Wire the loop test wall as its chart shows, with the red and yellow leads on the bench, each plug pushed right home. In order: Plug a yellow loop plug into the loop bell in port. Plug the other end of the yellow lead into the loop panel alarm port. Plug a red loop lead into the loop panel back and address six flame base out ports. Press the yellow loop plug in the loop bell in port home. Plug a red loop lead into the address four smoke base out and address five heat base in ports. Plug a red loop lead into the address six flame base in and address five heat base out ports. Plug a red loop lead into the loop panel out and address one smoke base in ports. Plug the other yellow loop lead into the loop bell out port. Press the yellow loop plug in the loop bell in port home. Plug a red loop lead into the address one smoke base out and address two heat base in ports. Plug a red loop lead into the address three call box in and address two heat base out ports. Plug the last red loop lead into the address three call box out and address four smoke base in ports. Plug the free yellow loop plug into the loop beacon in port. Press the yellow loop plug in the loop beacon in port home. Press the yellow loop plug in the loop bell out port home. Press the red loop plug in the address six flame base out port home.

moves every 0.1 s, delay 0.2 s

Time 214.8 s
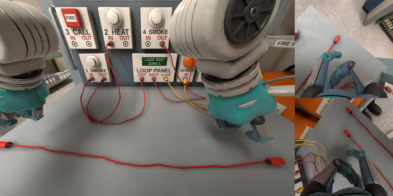C532 R553541282562578502422562499000t500524579i516500623m500495596r483500624e561441293 L422542292438578507423437508000t500476579i516500624m500506596r484500623e400455289 E500532

R510512493499501500500e500509503 L494511490t500500504
R504506496 L498505494
R501501499500500500500
Rt500500505 L500499499
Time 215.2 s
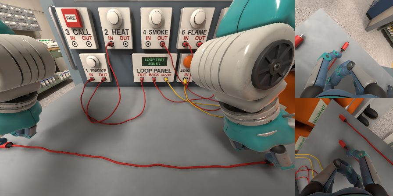C532 R560549278563578498422563502000t500523579i516500623m500495596r483500624e561446294 L419550287437578504423437504000t500476580i516500624m500505596r484500623e399459289 E500532

Rm500494490 Lt500500505
Rt500500506
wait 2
R505505497500497500500 L494506500
R510512496500494500500t500500504 L488514500t500500506
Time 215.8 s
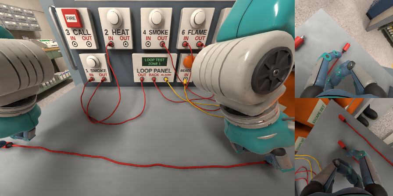C532 R560549278563578498422563502000t500524580i516500623m500495596r483500624e561446294 L419550286437578504423437505000t500476579i516500624m500506596r484500623e399459289 E500532

R513516496500494500500t500499504 L486518500t500500504
R513516497501495500500 L486516500t500501504
R511513498 L490512500
R508508498t500500505e508511503 L495508500
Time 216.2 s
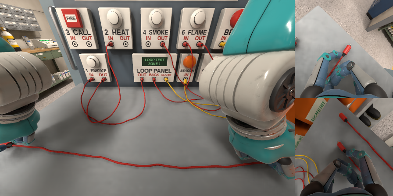C532 R564555277563578503422563497000t500523579i516500623m500495596r483500624e561451295 L414556287437578504423437505000t500476580i516500624m500505596r484500623e396464288 E500532

R505503499e508507502 L498504499t500500505
Rt500500506 Li501500500
Lt500500506i502500500r499500500
Ri501500500 Li503500501
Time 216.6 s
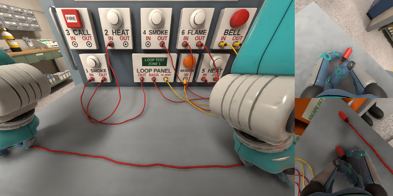C532 R567558277563578504422563496000t500524579i516500623m500494596r483500624e563454296 L412558287437577504423437504000t500477579i516500623m500506596r484500623e395465288 E500532

R499499500
Rt500500504 Li503500502r498500501
Rt500499504 Lt500500504i503500503r497500502
hold
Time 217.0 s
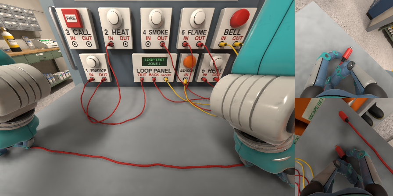C532 R567558277563578504422563496000t500524580i517500623m500495596r483500624e563454296 L412558287437577504423437504000t500476580i516500622m500505596r484500623e395465288 E500532

L500502499
Rt500500505 L501500499
L501498499
L501498499t500500505i501500500r501500500
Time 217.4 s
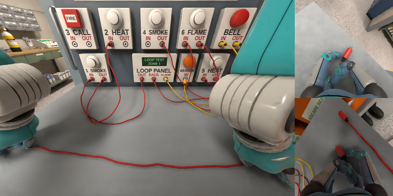C532 R567558277563578504422563496000t500523579i517500623m500494596r483500624e563454296 L412558287437577504423437504000t500476579i515500623m500505596r483500623e395465288 E500532

L501498499i502500499r502500499
Lt500500506r502500499
Li500500499
Rt500500504 Li494500500r506500500
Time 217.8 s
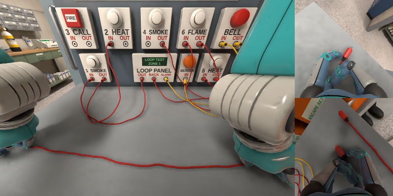C532 R567558277563578504422563496000t500524579i517500623m500494596r483500624e563454296 L413558287437578504423437505000t500476579i517500623m500506596r483500624e395464288 E500532

Lt500501504
Li494500500r506500500
Li494500500r506500500
Rt500500505 Li494500500
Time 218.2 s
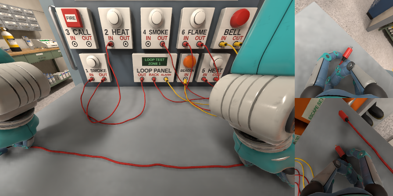C532 R567558277563578504422563496000t500524579i517500623m500495596r483500624e563454296 L413558287437578504422437505000t500476579i513500623m500505596r488500624e395464288 E500532

Lt500500505
Li495500499r504500499
Lt500500506i494500498r506500497
Rt500500506 Li492500497r508500496
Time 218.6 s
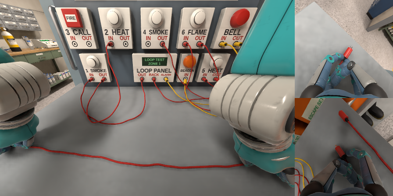C532 R567558277563578504422563496000t500524579i517500623m500494596r483500624e563454296 L413558287437578504423437505000t500476579i509500624m500506596r491500624e395464288 E500532

Li491500496r510500494
Rt500499504 Li490500495r511500494
Rt500499504 Lt500500504i490500494r512500493
Rm500494490
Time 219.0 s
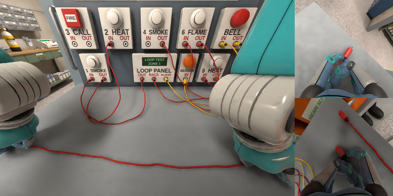C532 R567558277563578504422563496000t500524580i517500623m500495596r483500624e563454296 L413558287437578504423437505000t500476580i508500624m500505596r492500624e395464288 E500532

Ri494500500r506500500
Rt500500505m500494490
Ri494500500r506500500
Rt500500506i494500500r506500500
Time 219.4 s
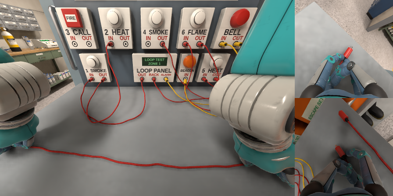C532 R567558277563578504422563496000t500523579i515500623m500495596r485500624e563454296 L413558287437578504423437505000t500476579i508500624m500505596r492500624e395464288 E500532

Ri494500500r506500500
Ri494500500r506500500
Ri493500499r507500499
Rt500499504i491500496r510500496
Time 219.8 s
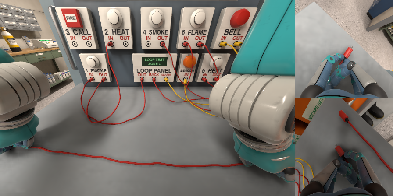C532 R567558277563578504422563496000t500524580i509500624m500495596r491500625e563454296 L413558287437578504422437505000t500476579i508500624m500506596r492500624e395464288 E500532

Ri489500494m500494490r511500494
Ri490500494r508500495
R501500499i491500495r505500497
Rt500500505i492500495
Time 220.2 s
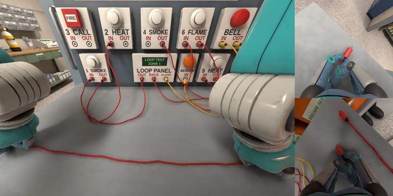C532 R567558277563578504422563496000t500523579i508500625m500495596r492500625e563454296 L413558287437578504423437505000t500476579i508500624m500505596r492500624e395464288 E500532

L500499499
R501499500t500500506i493500496r505500497 L500498499
R500495500i493500496r504500497 L501494499
R498489500 L502489500
